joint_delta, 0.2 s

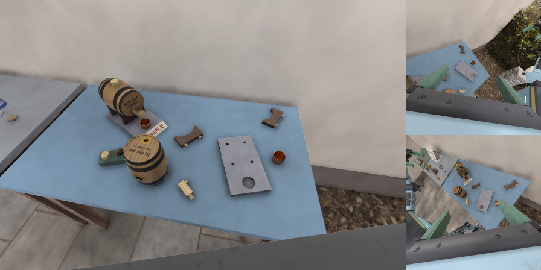R joints 53 103 13 99 -41 89 -2, 356 -420 572, 45 58 -68, 53 -79 -32, 110. L joints 115 32 -42 81 -71 91 0, 532 119 562, 14 -79 -59, -89 -37 28, 110. Torso joints 443. Base. Camera 169 -8 591, 63 -8 -77, -12 -99 0

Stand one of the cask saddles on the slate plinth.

R501499500499500501499500 L501499499499500500501500 B504472494
